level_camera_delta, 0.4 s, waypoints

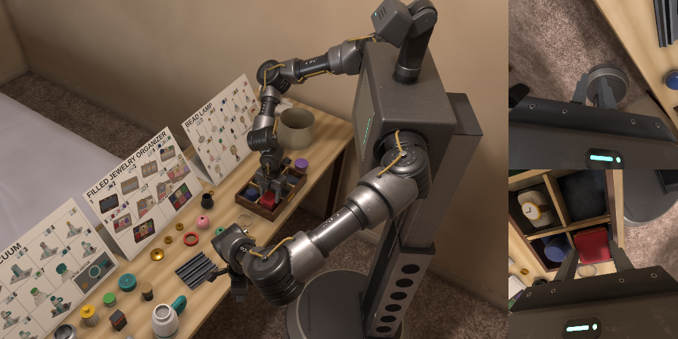R 73 1332 1180, 0 100 0, 83 0 -56, 57. L -31 1278 731, 0 100 0, -1 0 100, 20. Base. Camera 1410, 1 71 70, 100 -1 0

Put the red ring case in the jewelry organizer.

R500518499500500500515 L500500500500500500500 B500500500
